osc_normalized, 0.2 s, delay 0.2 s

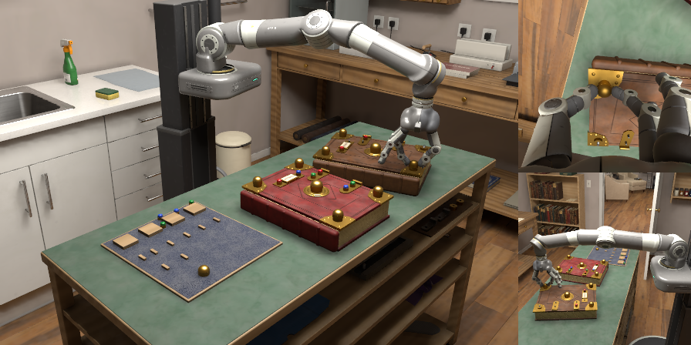R 818 -13 966, -1 0 -100, -99 -15 1, 22, tips 0 -24 175, 30 94 176, 0 22 178, -30 94 176. Base. Camera 1200 -1557 1616, -48 77 -42, 85 53 0

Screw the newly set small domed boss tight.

[0.000, 0.000, 0.000, 0.000, 0.000, 0.000, 0.68, 0.000, -0.046, 0.009, 0.000, 0.000, 0.000, 0.000, 0.068, 0.019, 0.000, 0.000, 0.000, 0.000, 0.000, 0.000]
